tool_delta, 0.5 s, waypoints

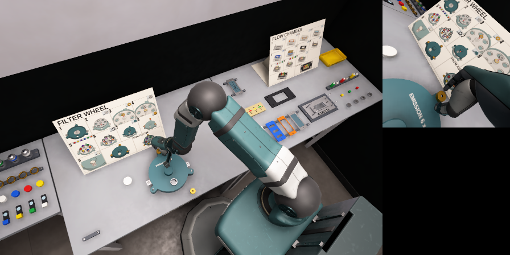R -59 1030 424, 0 100 0, -78 0 62, 21, tips 15 22 124, 15 72 125, 6 43 74. Base. Camera 1943, 8 88 47, 100 -9 0

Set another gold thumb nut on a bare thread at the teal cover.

R528310490500499489502t500498500i499502500m500500500 B500500500
